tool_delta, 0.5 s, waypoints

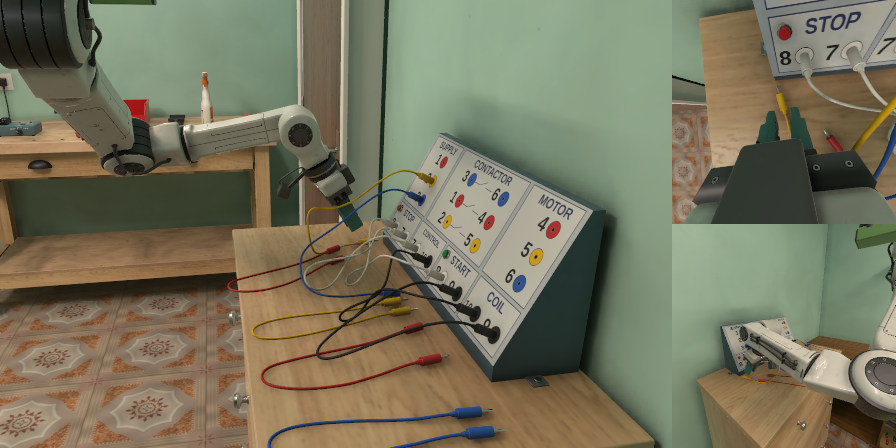R 38 394 1133, 48 87 14, 28 0 -96, 20. Base. Camera 451, 0 33 94, 100 -1 0

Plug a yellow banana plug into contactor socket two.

R500500544500501500500 B500500500
